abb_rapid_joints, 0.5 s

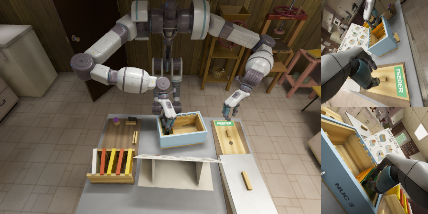R joints 97 39 -104 125 19 -78 68, 623 -38 118, 28 -24 -93, 88 45 15, 0, tips 34 41 152, 30 77 157, 8 41 110. L joints 25 72 -13 122 77 -55 -34, 567 364 151, 22 14 -97, -47 88 2, 31, tips 21 -32 153, 30 -84 155, 6 -84 154. Torso joints 503. Base. Camera 1238 -70 954, -68 0 -73, 1 100 0
T_ROB_R: MoveAbsJ [96.8,38.9,-103.6,125.3,18.5,-77.9,68.1], vmax, fine, tool0;
T_ROB_R: g_MoveTo 0.0;
T_ROB_R: Set_thumb [34.2,40.9,152.5];
T_ROB_R: Set_index [29.9,77.3,156.8];
T_ROB_R: Set_middle [7.8,40.6,109.8];
T_ROB_L: MoveAbsJ [24.6,72.4,-12.9,122.0,77.1,-54.7,-34.3], vmax, fine, tool0;
T_ROB_L: g_MoveTo 31.4;
T_ROB_L: Set_thumb [21.4,-31.9,153.2];
T_ROB_L: Set_index [29.7,-83.6,154.7];
T_ROB_L: Set_middle [6.0,-83.8,154.2];
Set_torso [503.0];
Set_base [0.0,0.0,0.0];

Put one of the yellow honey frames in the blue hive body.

T_ROB_R: g_MoveTo 7.1;
T_ROB_R: Set_thumb [29.4,35.5,153.5];
T_ROB_R: Set_index [29.9,84.6,156.8];
T_ROB_R: Set_middle [7.9,41.2,105.5];
T_ROB_L: g_MoveTo 31.0;
T_ROB_L: Set_thumb [21.8,-32.4,152.8];
T_ROB_L: Set_index [29.6,-83.4,154.8];
T_ROB_L: Set_middle [6.0,-84.0,154.3];
